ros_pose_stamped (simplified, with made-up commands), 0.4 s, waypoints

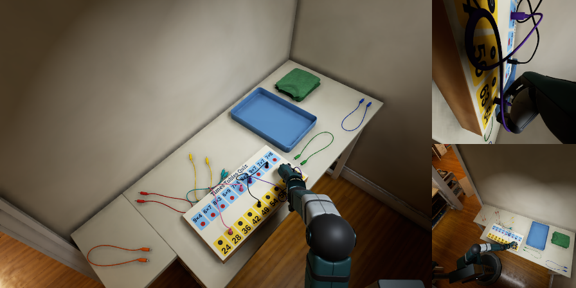R 13 -611 66, -56 -56 -61, 69 -73 4, 0, tips 14 36 106, 18 57 109, 7 45 63. Base. Camera 248 27 1098, 8 -61 -79, -100 -3 -8
pose: {position: {x: 0.0126, y: -0.6115, z: 0.0660}, orientation: {x: 0.837, y: 0.323, z: -0.404, w: 0.181}}
gripper: {position: 0.0004}
thumb: {thumb_x: 0.0142, thumb_y: 0.0356, thumb_z: 0.1058}
index: {index_x: 0.0183, index_y: 0.0570, index_z: 0.1090}
middle: {middle_x: 0.0065, middle_y: 0.0452, middle_z: 0.0627}
base: {forward: 0.0000, left: 0.0000, turn_left: 0.000}

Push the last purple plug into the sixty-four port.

pose: {position: {x: 0.0126, y: -0.6110, z: 0.0686}, orientation: {x: 0.836, y: 0.324, z: -0.405, w: 0.178}}
gripper: {position: 0.0691}
thumb: {thumb_x: 0.0157, thumb_y: -0.0134, thumb_z: 0.1230}
index: {index_x: 0.0153, index_y: 0.1044, index_z: 0.1245}
middle: {middle_x: 0.0065, middle_y: 0.0437, middle_z: 0.0730}
base: {forward: 0.0001, left: 0.0000, turn_left: -0.001}
